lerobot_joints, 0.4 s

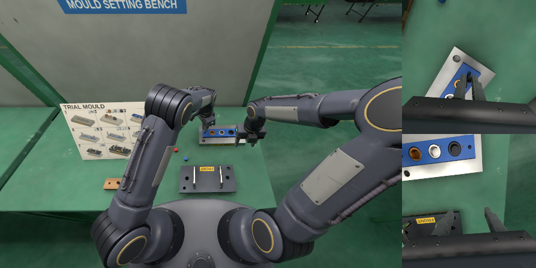R joints -7 22 -1 114 -26 49 24, 403 -201 151, 0 0 -100, 0 -100 0, 64. L joints -38 65 -25 70 5 57 142, 543 -24 84, 0 0 -100, 87 50 0, 11. Torso joints 577. Base. Head 0 54. Camera 46 -1 731, 58 0 -81, 0 -100 0
{"right_j1.pos": -7.0, "right_j2.pos": 21.8, "right_j3.pos": -1.3, "right_j4.pos": 114.0, "right_j5.pos": -26.4, "right_j6.pos": 49.5, "right_j7.pos": 24.1, "right_grip.pos": 58, "left_j1.pos": -38.4, "left_j2.pos": 64.6, "left_j3.pos": -25.2, "left_j4.pos": 70.0, "left_j5.pos": 5.2, "left_j6.pos": 57.0, "left_j7.pos": 142.0, "left_grip.pos": 10, "t1.pos": 577.2, "forward.pos": 0.0, "left.pos": 0.0, "turn_left.pos": 0.0, "pan.pos": -0.1, "tilt.pos": 54.4}

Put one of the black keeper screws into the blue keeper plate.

{"right_j1.pos": -7.0, "right_j2.pos": 21.8, "right_j3.pos": -1.3, "right_j4.pos": 114.0, "right_j5.pos": -26.4, "right_j6.pos": 49.5, "right_j7.pos": 24.1, "right_grip.pos": 58, "left_j1.pos": -38.1, "left_j2.pos": 65.1, "left_j3.pos": -25.0, "left_j4.pos": 70.8, "left_j5.pos": 5.5, "left_j6.pos": 55.2, "left_j7.pos": 141.8, "left_grip.pos": 0, "t1.pos": 577.2, "forward.pos": 0.0, "left.pos": 0.0, "turn_left.pos": 0.0, "pan.pos": -0.2, "tilt.pos": 54.3}
